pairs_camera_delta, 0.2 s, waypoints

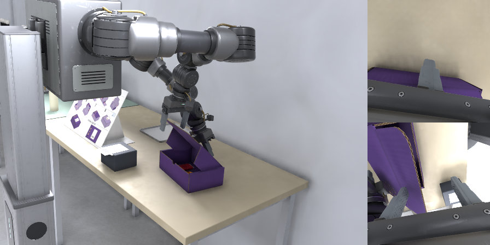R -41 14 1440, -23 87 44, -80 9 -60, 84. L 114 136 1621, 40 87 29, 51 6 -86, 0. Base. Camera 716, 6 -94 -32

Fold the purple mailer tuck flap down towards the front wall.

R: position x=-47 y=-21 z=-46 rotation rx=-6.2 ry=-3.1 rz=+7.9 | L: position x=+0 y=+0 z=-1 rotation rx=-0.1 ry=+0.3 rz=-0.4 | base forward=+0 left=+0 turn_left=+0.0
